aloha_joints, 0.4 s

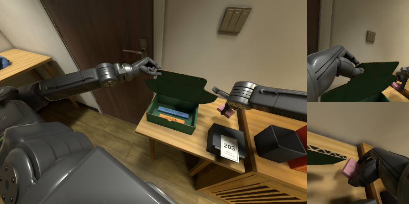R joints 109 22 -117 100 62 -71 109, 578 -65 104, 7 6 -100, 93 -37 4, 26, tips 12 11 104, 14 63 105, 5 38 53, -8 35 48, -18 35 43. L joints -44 81 44 133 58 -8 76, 470 238 258, 41 -80 -44, -86 -17 -49, 0, tips 13 -33 104, 14 -44 105, 5 -38 53, -9 -36 47, -18 -35 43. Torso joints 638. Base. Camera 121 44 508, 57 37 -73, 54 -84 0
[-0.766, 1.408, 0.760, 2.318, 1.008, -0.140, 1.324, 0.00, 0.013, -0.033, 0.104, 0.014, -0.044, 0.105, 0.005, -0.038, 0.053, -0.009, -0.036, 0.047, -0.018, -0.035, 0.043, 1.894, 0.385, -2.050, 1.744, 1.085, -1.235, 1.911, 0.33, 0.012, 0.011, 0.104, 0.014, 0.063, 0.105, 0.005, 0.038, 0.053, -0.008, 0.035, 0.048, -0.018, 0.035, 0.043, 0.638, 0.000, 0.000, 0.000]

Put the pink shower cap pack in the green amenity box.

[-0.768, 1.408, 0.762, 2.317, 1.010, -0.140, 1.322, 0.01, 0.011, -0.040, 0.101, 0.015, -0.035, 0.102, 0.005, -0.038, 0.053, -0.009, -0.035, 0.047, -0.018, -0.034, 0.043, 2.035, 0.287, -2.095, 2.020, 1.060, -1.235, 2.077, 0.14, 0.014, 0.029, 0.102, 0.015, 0.045, 0.101, 0.005, 0.037, 0.053, -0.009, 0.036, 0.047, -0.018, 0.034, 0.043, 0.638, 0.000, 0.000, 0.000]
